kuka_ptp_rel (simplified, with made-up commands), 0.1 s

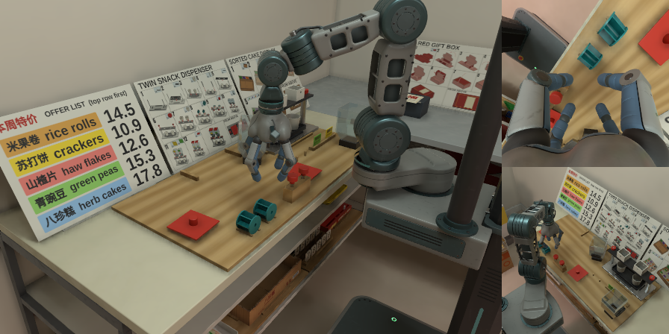R joints -54 17 -6 126 2 60 41, 378 293 123, 1 -2 -100, 100 -9 1, 65, tips 0 -42 158, 42 0 158, 0 42 157, -41 0 157. Torso joints 581. Base. Camera -133 1082 607, 52 -72 -45, -81 -59 2

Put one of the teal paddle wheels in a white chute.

PTP_REL {A1 -1.29, A2 -0.73, A3 1.76, A4 0.22, A5 -0.24, A6 -2.05, A7 0.84}
